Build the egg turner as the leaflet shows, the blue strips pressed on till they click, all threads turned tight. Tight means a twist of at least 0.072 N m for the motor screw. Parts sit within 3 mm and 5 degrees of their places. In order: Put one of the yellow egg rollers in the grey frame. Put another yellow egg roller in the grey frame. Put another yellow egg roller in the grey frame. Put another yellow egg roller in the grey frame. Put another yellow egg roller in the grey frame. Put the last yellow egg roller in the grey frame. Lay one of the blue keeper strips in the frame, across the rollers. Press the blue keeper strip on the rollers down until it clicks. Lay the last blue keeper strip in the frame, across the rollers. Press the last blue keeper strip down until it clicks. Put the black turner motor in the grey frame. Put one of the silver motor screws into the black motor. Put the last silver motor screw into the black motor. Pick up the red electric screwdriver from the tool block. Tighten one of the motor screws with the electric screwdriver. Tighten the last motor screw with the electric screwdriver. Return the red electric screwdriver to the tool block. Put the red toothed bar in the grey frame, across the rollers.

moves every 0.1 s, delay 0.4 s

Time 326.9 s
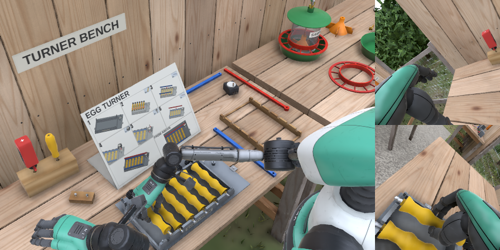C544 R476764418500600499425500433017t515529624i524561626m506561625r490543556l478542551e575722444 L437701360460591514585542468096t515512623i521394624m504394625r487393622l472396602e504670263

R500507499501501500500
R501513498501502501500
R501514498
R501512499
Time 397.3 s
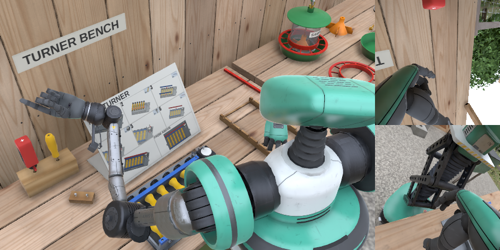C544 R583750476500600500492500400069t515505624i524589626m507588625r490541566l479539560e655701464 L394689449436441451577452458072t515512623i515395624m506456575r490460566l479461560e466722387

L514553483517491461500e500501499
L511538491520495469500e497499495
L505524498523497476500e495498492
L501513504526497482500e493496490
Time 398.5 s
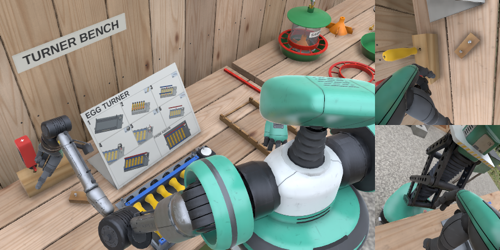C544 R583750476500600500492500400069t515505624i524589626m507588625r490541566l479539560e655702464 L397738435461579454504451413072t515512623i515395624m506456575r490460566l479461560e463722380

L508492508515502493500e500502490
L508494506513502494500e501503490
L507495505511502495500e502503491
L507497504510503495500e502503493
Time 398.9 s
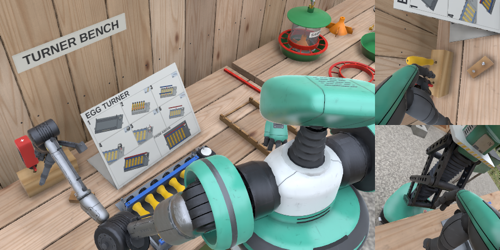C544 R583750476500600500492500400069t515505624i524589626m507588625r490541566l479539560e655701464 L400735439470592475501474403072t515512623i515395624m506456575r490460566l479461560e462721376

L506497503508502496500e502503494
L505498502506501497500e501502495
L504498502505501498500e501501496
L502498501503501499500
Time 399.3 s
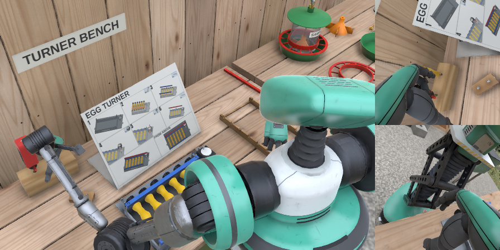C544 R583750476500600500492500400069t515505624i524589626m507588625r490541566l479539560e655701464 L404732443479598496495495400072t515512623i515395624m506456575r490460566l479461560e462723371

L501499500
hold
hold
hold
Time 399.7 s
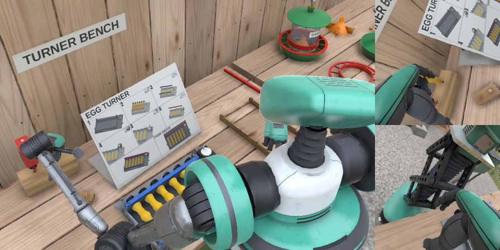C544 R583750476500600500492500400069t515505624i524589626m507588625r490541566l479539560e655701464 L406731444482598503494502400072t515512623i515395624m506456575r490460566l479461560e463723369

L500519501t500499500i500505501
L500538501t500494502i500512502
L500547500500500499500t500489501i500516497
L499546499t500486500i500514493
L499545500t500489498i500512487
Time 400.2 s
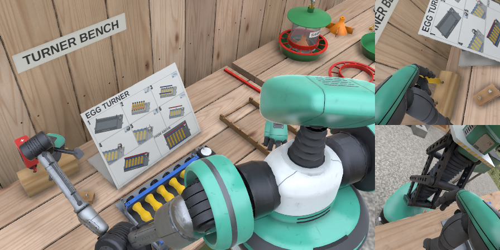C544 R583750476500600500492500400069t515505624i524589626m507588625r490541566l479539560e655701464 L406732444482598504494503400072t515512623i515395624m506456575r490460566l479461560e463723369

L500543500t500491493i501511486
L500540500t500489486i501511490
L501535500t500489485i501510496
L500520500t500489489i501509499
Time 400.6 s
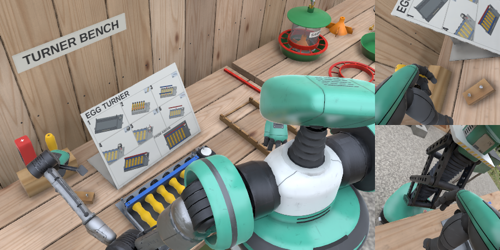C544 R583750476500600500492500400069t515505624i524589626m507588625r490541566l479539560e655701464 L406752444484599504494503400048t515499624i515414620m506456575r490460566l479461560e468728367

Lt501489495i501505500
Lt502490498i501505500
Lt501495500i500501500
Lt500496498i501508497m500500498r500500499l500500498
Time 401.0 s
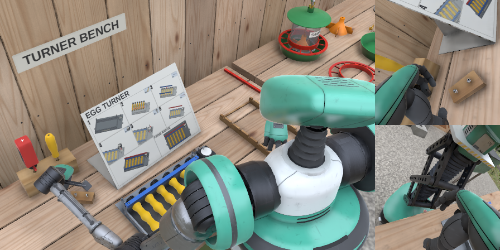C544 R583750476500600500492500400069t515505624i524589626m507588625r490541566l479539560e655701464 L406768444484599504494503400028t516485610i517428608m506456575r490460566l479461560e472732366

Lt500502500i500501500m500500499r499500500l500500499
Lt500498500m500500501
Lt500497500i500502500m500500501
Lt501486495i502513494m500500498r500499498l500500498
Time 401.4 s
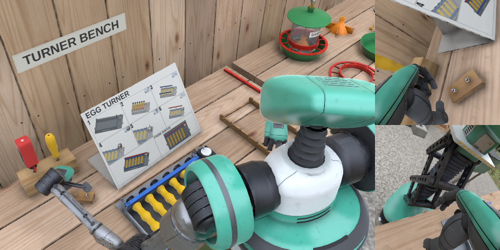C544 R583750476500600500492500400069t515505624i524589626m507588625r490541566l479539560e655701464 L406769444483599504494503400015t517475607i517433608m506456574r490460566l479461560e473732366

Lt500499500i500501500m499500500r501500500l500500501
Lt500502501i499495502m500500501
hold
Lr500500501
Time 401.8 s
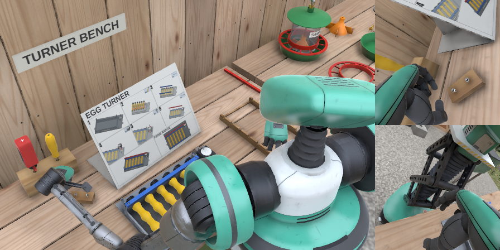C544 R583750476500600500492500400069t515505624i524589626m507588625r490541566l479539560e655701464 L406769444483599504494503400006t517469605i518440606m506456574r490460565l479461559e473732366

hold
L502501500
L509508501
L516515502500500501500
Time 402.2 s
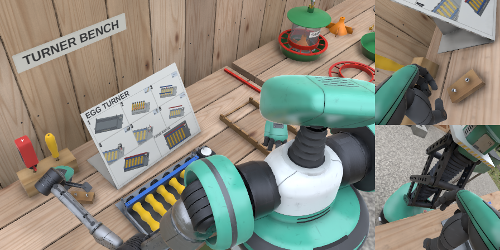C544 R583750476500600500492500400069t515505624i524589626m507588625r490541566l479539560e655701464 L406769444483599504494503400010t517471606i518435608m506456574r490460566l479461560e473732366

L514516501
L508515500
L503513500
L501512500
L500507500
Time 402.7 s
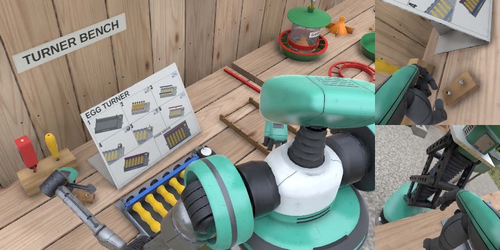C544 R583750476500600500492500400069t515505624i524589626m507588625r490541566l479539560e655701464 L410773445483598504494503400010t517471606i517435608m506456574r490460566l479461560e477735365

hold
hold
hold
L500501500t501500501i500499501
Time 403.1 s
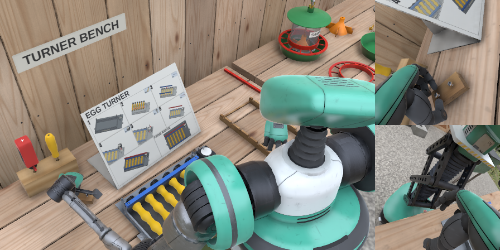C544 R583750476500600500492500400069t515505624i524589626m507588625r490541566l479539560e655701464 L412778445482598504494503400010t517471606i518435607m506456574r490460566l479461560e478735365

L500500500
hold
L500500500
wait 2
Lt500495500i500505500
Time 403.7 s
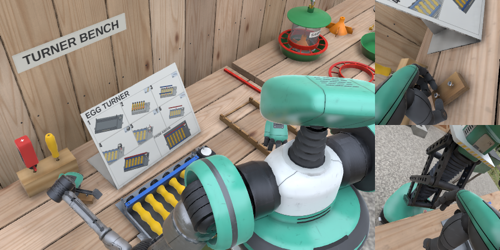C544 R583750476500600500492500400069t515505624i524589626m507588625r490541566l479539560e655701464 L412777445482598504494503400010t518471606i518435608m506456574r490460566l479461560e478735365

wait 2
Lt500498500i501505500
Li501505500
Lt500499500i501505500
Lt500498500i500505500
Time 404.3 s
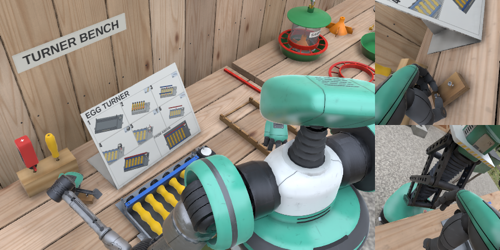C544 R583750476500600500492500400069t515505624i524589626m507588625r490541566l479539560e655701464 L412777445482598504494503400004t518467606i518439608m506456574r490460566l479461560e477735365

Lt500499500i500502500
Lt500501500i500499500m500500499r500500499l500500499
Lt500501499
Lm500500498
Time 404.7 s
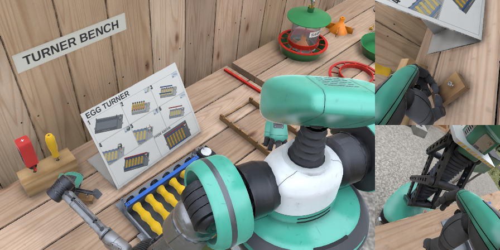C544 R583750476500600500492500400069t515505624i524589626m507588625r490541566l479539560e655701464 L412777445482598504494503400000t518465607i519444608m506456574r490460566l479461560e477735365

Lt500499500i500501500r500500499l501500499
Lt500499500
hold
hold
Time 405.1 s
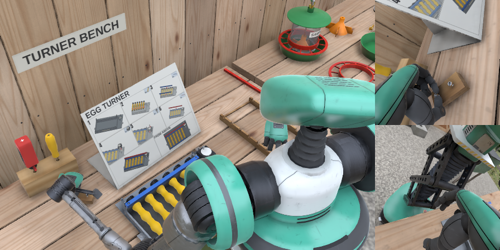C544 R583750476500600500492500400069t515505624i524589626m507588625r490541566l479539560e655701464 L412777445482598504494503400000t517466606i519444607m506456574r490460565l478461559e477735365

L500496500
L500492500
L500488500
L501484500e500500501
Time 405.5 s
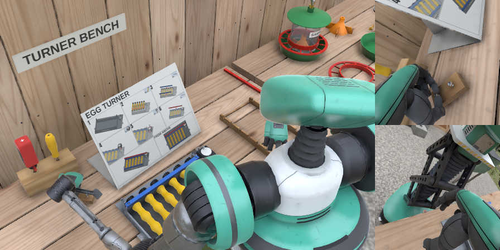C544 R583750476500600500492500400069t515505624i524589626m507588625r490541566l479539560e655701464 L412777445482598504494503400000t517465606i519445607m506456572r490460565l479461558e477735365

L509477499500502500500t500495500i500504500m500500502r500500502l500500501
L520471498500504499500
L534472497499506499500
L544475496499507499500t500496500
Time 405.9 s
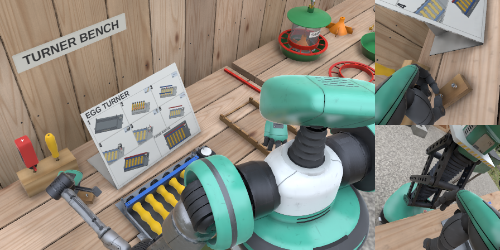C544 R583750476500600500492500400069t515505624i524589626m507588625r490541566l479539560e655701464 L412774445482598504494503400000t517465606i519445607m506456572r490460565l479461558e477735364

L549477496499508498500
L535484497499506498500t500499500i500501500
L514494499t500500499i500502499m500500499r500500499
Ll500500499
